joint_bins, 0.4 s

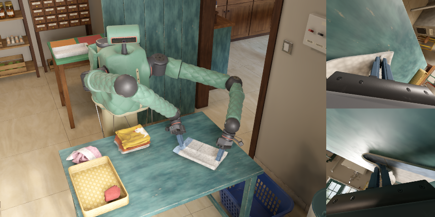R joints 114 0 -128 123 -128 84 -81, 632 106 31, 77 -15 -62, -28 79 -54, 8. L joints 73 52 -77 98 95 -62 -119, 846 219 34, 18 -51 -84, 28 -79 54, 8. Torso joints 563. Base. Camera 1937 -736 1282, -74 40 -54, 48 87 -1

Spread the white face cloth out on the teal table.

128 128 128 128 128 128 127 20 128 128 128 128 128 128 128 20 128 128 128 128
